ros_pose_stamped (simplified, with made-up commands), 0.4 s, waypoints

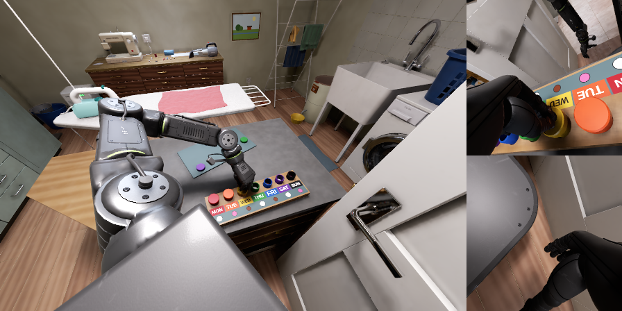R 41 -260 356, -48 -8 -87, 88 -2 -48, 81, tips 13 -10 103, 18 89 104, 3 90 105, -11 90 102, -24 88 86. L 338 274 846, 0 1 -100, -3 100 1, 0, tips 12 -35 104, 19 -40 105, 5 -41 105, -8 -34 54, -18 -33 49. Base. Head 48 47. Camera 101 59 1363, 46 51 -73, 74 -67 0
right_pose: {position: {x: 0.0409, y: -0.2601, z: 0.3561}, orientation: {x: -0.684, y: -0.684, z: 0.207, w: 0.146}}
right_gripper: {position: 0.0806}
right_thumb: {thumb_x: 0.0125, thumb_y: -0.0104, thumb_z: 0.1033}
right_index: {index_x: 0.0177, index_y: 0.0890, index_z: 0.1043}
right_middle: {middle_x: 0.0033, middle_y: 0.0897, middle_z: 0.1053}
right_ring: {ring_x: -0.0105, ring_y: 0.0900, ring_z: 0.1022}
right_little: {little_x: -0.0237, little_y: 0.0879, little_z: 0.0857}
left_pose: {position: {x: 0.3384, y: 0.2735, z: 0.8460}, orientation: {x: -0.015, y: 1.000, z: 0.003, w: 0.001}}
left_gripper: {position: 0.0000}
left_thumb: {thumb_x: 0.0123, thumb_y: -0.0351, thumb_z: 0.1040}
left_index: {index_x: 0.0192, index_y: -0.0403, index_z: 0.1050}
left_middle: {middle_x: 0.0050, middle_y: -0.0408, middle_z: 0.1046}
left_ring: {ring_x: -0.0080, ring_y: -0.0339, ring_z: 0.0543}
left_little: {little_x: -0.0182, little_y: -0.0329, little_z: 0.0489}
base: {forward: 0.0000, left: 0.0000, turn_left: 0.000}
head: {pan: 0.840, tilt: 0.817}

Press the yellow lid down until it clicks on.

right_pose: {position: {x: 0.0411, y: -0.2601, z: 0.3560}, orientation: {x: -0.684, y: -0.683, z: 0.208, w: 0.147}}
right_thumb: {thumb_x: 0.0125, thumb_y: -0.0103, thumb_z: 0.1033}
right_index: {index_x: 0.0178, index_y: 0.0890, index_z: 0.1043}
right_ring: {ring_x: -0.0106, ring_y: 0.0899, ring_z: 0.1022}
left_pose: {position: {x: 0.3374, y: 0.2726, z: 0.8320}, orientation: {x: -0.014, y: 1.000, z: 0.000, w: -0.002}}
left_gripper: {position: 0.0002}
left_thumb: {thumb_x: 0.0144, thumb_y: -0.0514, thumb_z: 0.0976}
left_index: {index_x: 0.0172, index_y: -0.0335, index_z: 0.1018}
left_middle: {middle_x: 0.0044, middle_y: -0.0338, middle_z: 0.1009}
left_ring: {ring_x: -0.0080, ring_y: -0.0340, ring_z: 0.0500}
left_little: {little_x: -0.0173, little_y: -0.0337, little_z: 0.0449}
